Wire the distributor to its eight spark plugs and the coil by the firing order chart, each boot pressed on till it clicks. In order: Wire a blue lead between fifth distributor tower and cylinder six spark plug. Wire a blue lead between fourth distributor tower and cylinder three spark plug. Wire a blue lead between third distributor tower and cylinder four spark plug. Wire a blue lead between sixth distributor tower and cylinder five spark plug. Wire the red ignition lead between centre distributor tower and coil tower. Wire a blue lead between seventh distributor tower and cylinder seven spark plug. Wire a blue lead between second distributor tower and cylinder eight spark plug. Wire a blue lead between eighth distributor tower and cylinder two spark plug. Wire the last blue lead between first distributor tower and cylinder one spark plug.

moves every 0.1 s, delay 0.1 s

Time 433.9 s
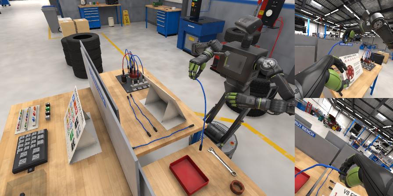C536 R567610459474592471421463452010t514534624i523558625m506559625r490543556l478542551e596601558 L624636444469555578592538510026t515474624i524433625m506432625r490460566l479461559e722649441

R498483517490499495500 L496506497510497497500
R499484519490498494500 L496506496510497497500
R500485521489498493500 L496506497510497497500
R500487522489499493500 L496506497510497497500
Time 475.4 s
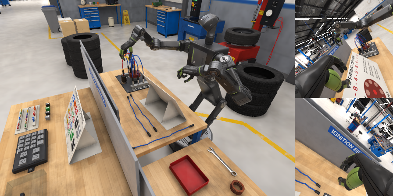C536 R460621548495600501409496459026t515526624i524567625m506568625r490540566l479539560e518613613 L558624478468591527573542446027t515474624i524432625m506433625r490459566l478461559e645640452

R496541500
R496546500
R496548500
R496549499
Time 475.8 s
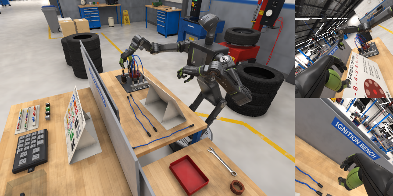C536 R458636547495600502409496459026t515526624i524567625m506568625r490540566l479539560e517624616 L558624478468591527573542446027t515474624i524432625m506433625r490459566l478461559e645640452

R495550499
R495550499e503521504
R495550500e504521503
R495549500
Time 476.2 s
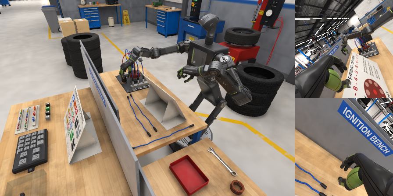C536 R456661546495600502409496459026t515526624i524567625m506568625r490540566l479539560e519635618 L558624478468591527573542446027t515474624i524432625m506433625r490459566l478461559e645640452

R496550499
R497548499
R500546501
R504542503
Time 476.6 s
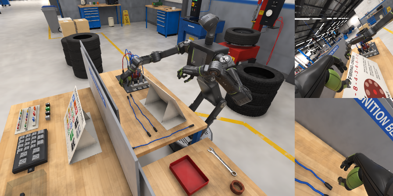C536 R454683546495600502409497459026t515526624i524567625m506568625r490540566l479539560e521645618 L558624478468591527573542446027t515474624i524432625m506433625r490459566l478461559e645640452

R507538505
R509530506
R510523506
R509515506
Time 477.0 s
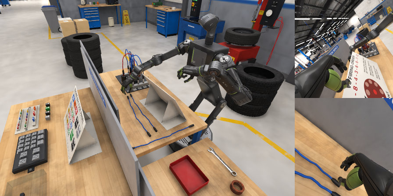C536 R457699547495600502409496459026t515526624i524567625m506568625r490540566l479539560e524653620 L558624478468591527573542446027t515474624i524432625m506433625r490459566l478461559e645640452

R506509504e501502505
R503504503
hold
hold
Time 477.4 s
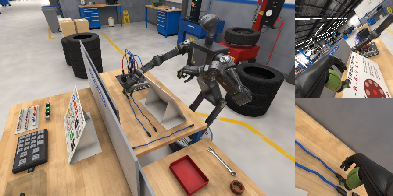C536 R459704548495600502409496459026t515526624i524567625m506568625r490540566l479539560e525655623 L558624478468591527573542446027t515474624i524432625m506433625r490459566l478461559e645640452

R501502503500499499500
R502505505
R502508508
R502508508
